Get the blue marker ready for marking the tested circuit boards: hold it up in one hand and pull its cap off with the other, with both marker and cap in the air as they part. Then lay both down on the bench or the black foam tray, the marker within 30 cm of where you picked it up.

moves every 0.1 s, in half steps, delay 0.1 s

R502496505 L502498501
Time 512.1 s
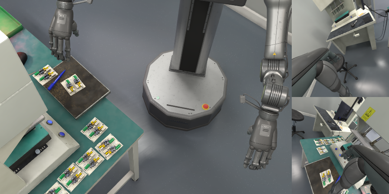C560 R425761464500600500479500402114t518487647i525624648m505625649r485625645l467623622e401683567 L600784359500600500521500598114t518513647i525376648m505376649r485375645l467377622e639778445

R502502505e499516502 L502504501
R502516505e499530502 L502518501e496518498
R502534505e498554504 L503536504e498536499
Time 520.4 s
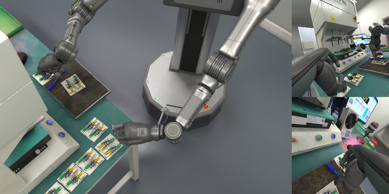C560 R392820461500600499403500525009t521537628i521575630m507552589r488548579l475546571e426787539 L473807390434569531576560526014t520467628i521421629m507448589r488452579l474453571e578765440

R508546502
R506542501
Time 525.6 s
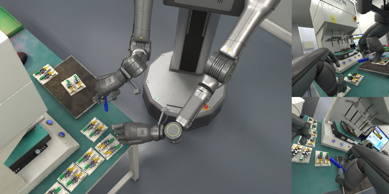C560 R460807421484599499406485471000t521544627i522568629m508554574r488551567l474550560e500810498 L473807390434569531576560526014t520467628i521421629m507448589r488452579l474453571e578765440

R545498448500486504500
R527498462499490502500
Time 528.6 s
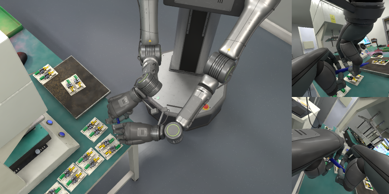C560 R472808399481598501410483459000t521543628i522568629m508554574r488551567l474550560e509802484 L473807390434569531576560526003t520461628i522432629m507448586r488452577l475453570e578765440

Lm500500496r500500497l501499497
Lm500500496r500500497
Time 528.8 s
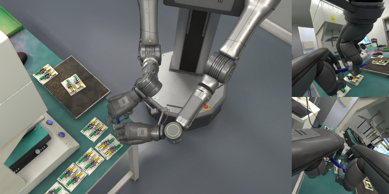C560 R472808399481598501410483459000t521543628i522568629m508554574r488551567l474550560e509802484 L473807390434569531576560526002t521460627i522432629m507448583r488452574l475452567e578765440

Lm500500496r500499497l500500497
hold
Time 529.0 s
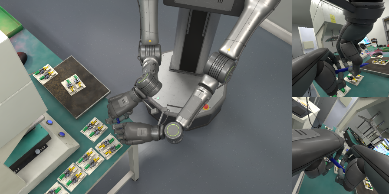C560 R472808399481598501410483459000t521543628i522568629m508554574r488551567l474550560e509802484 L473807390434569531576560526002t521460627i522432629m507448581r488452573l475452566e578765440

Lm500500496r500499497l500500497
hold
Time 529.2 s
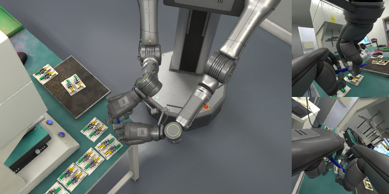C560 R472808399481598501410483459000t521543628i522568629m508554574r488551567l474550560e509802484 L473807390434569531576560526002t521460627i522432629m507448579r489452571l475452564e578765440

Rt501506497i501494496m500500501l501500501 Lt501493498i501506498m500499498r499499498l500499498
Rt502513494i502487493m500499503r500499502l501499502 Lt501486494i502512494m500499500r499498499l500499500
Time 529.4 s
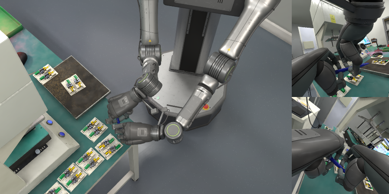C560 R472808399481598501410483459000t521543628i522568629m508554574r488551567l474550560e509802484 L473807390434569531576560526002t521460627i522432629m507448577r489451569l475452563e578765440

Rt503521488i504481488 Lt503479489i504519488l500499500
Rt503521488i504480488m500500501r499500500 Lt503478488i504520487m500499500r500499499l500499499
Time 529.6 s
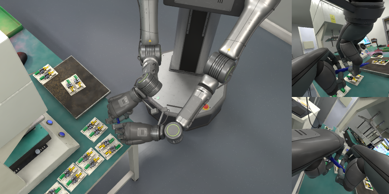C560 R472808399481598501410483459000t521544628i522568629m508553575r488551567l474550561e509802484 L473807390434569531576560526002t521459627i522433630m507448576r488450568l474451562e578765440

R501496503t503521488m500501499l500501499 Lt503478488i505521487m500499499
R501496507m500501498r500501498 Lr500499498
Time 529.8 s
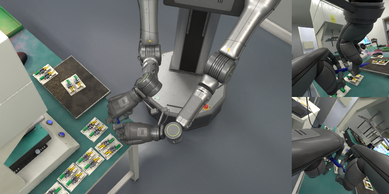C560 R472808399481598501410483459000t521545627i522567629m508553577r488550569l474549562e509802484 L473807390434569531576560526001t521459627i522433629m507447576r488450568l474451562e578765440

R499496511i504480487 Lm500500499
R499498515 Lm500500499
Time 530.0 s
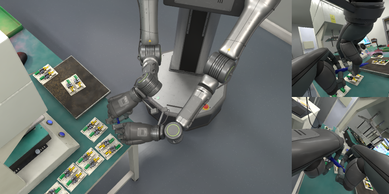C560 R472807399481598501410483459000t522545627i522567629m508554575r488551567l474550561e509802485 L473807390434569531575560526001t521459627i522433629m507447576r488449567l474450561e578765440

R499498517
R498498519
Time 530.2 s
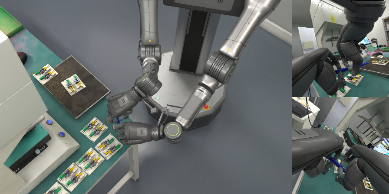C560 R472807400481598501410483459000t522545627i522567629m508554575r488551567l474550561e509802485 L473807390434569531576560526001t522459627i522434629m508447575r488449567l474450561e578765441

R498500519
R497500521
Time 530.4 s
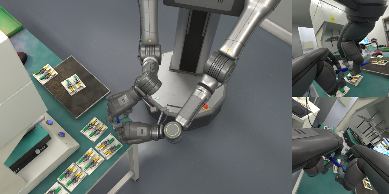C560 R472807401481598501410483459000t522545627i522567629m508554575r488551567l474550561e509802486 L473807391434569531576560525001t522459627i522434630m508447575r488449567l474450561e578765441

R499498515
hold
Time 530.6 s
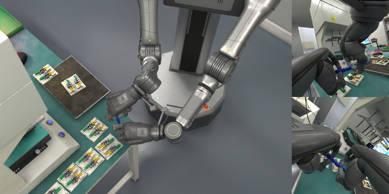C560 R471808403481598501410483459000t521546627i522567629m508554575r488551567l474550561e509803487 L473807390434569531575560526001t521459627i522433630m508447575r488449567l474450561e578765440

R501498507
hold
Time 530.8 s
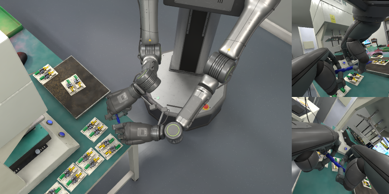C560 R471808403481598501410483459000t521546627i522567629m508554575r488551567l474550561e509804488 L473807390434569531576560526001t521459627i522433630m508447575r488449567l474450561e578765440

R501498503502500501500
hold
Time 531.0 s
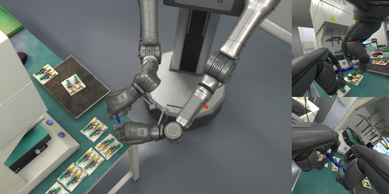C560 R471808404481598501410483459000t521546627i522567629m508554575r488551567l474550561e509804488 L473807390434569531576560526001t521459627i522433630m508447575r488449567l474450561e578765440

hold
hold
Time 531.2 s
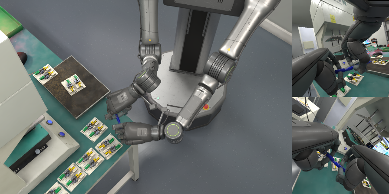C560 R471808404481598502410483459000t521546627i522567629m508554575r488551567l474550561e509804488 L473807390434569531576560526001t521459627i522433630m508447575r488449567l474450561e578765440

R498498513t504518489i504482488 Lt503480489i504519488
R493498528t503514492i503485491m500500499r500501499l500500499 Lt502484492i503515491l500500499
